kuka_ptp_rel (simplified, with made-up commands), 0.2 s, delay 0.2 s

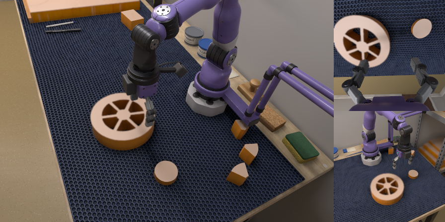R joints -17 11 99 2 70 15, 300 88 157, 0 -1 -100, 0 100 -1, 82. Camera 478 460 614, -38 -56 -73, -88 46 11

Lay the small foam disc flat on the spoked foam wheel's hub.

PTP_REL {A1 -5.94, A2 4.63, A3 1.34, A4 -0.01, A5 -5.97, A6 5.95}
